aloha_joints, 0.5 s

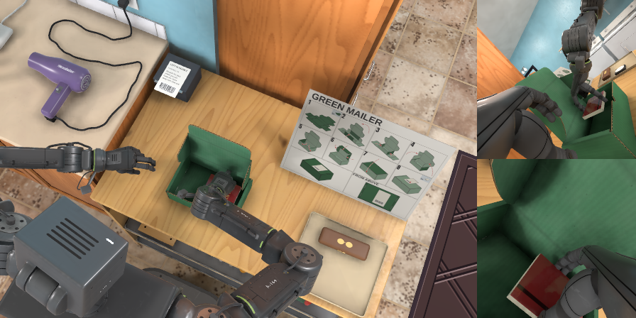R joints 51 28 -93 102 13 -74 89, 460 -47 848, -1 -1 -100, 100 -1 -1, 64, tips 12 1 106, 20 77 106, 5 78 105, -9 36 47, -18 35 43. L joints 48 71 -95 112 32 17 20, 402 158 934, 28 -49 -82, -41 71 -57, 46, tips 12 -10 105, 20 -68 105, 6 -69 106, -8 -34 55, -18 -33 50. Torso joints 831. Base. Camera 86 -252 2230, 33 13 -94, 41 -91 2
[0.832, 1.237, -1.658, 1.963, 0.563, 0.298, 0.342, 0.58, 0.012, -0.010, 0.105, 0.020, -0.068, 0.105, 0.006, -0.069, 0.106, -0.008, -0.034, 0.055, -0.018, -0.033, 0.050, 0.882, 0.492, -1.630, 1.781, 0.221, -1.293, 1.561, 0.79, 0.012, 0.001, 0.106, 0.020, 0.077, 0.106, 0.005, 0.078, 0.105, -0.009, 0.036, 0.047, -0.018, 0.035, 0.043, 0.831, 0.000, 0.000, 0.000]

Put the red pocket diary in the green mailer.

[0.832, 1.236, -1.658, 1.963, 0.563, 0.297, 0.342, 0.58, 0.012, -0.010, 0.105, 0.020, -0.068, 0.105, 0.006, -0.070, 0.105, -0.008, -0.034, 0.055, -0.017, -0.033, 0.050, 0.814, 0.445, -1.669, 1.615, 0.138, -1.163, 1.612, 0.61, 0.014, 0.042, 0.101, 0.018, 0.054, 0.104, 0.005, 0.058, 0.102, -0.009, 0.036, 0.047, -0.018, 0.035, 0.043, 0.831, 0.000, 0.000, 0.000]
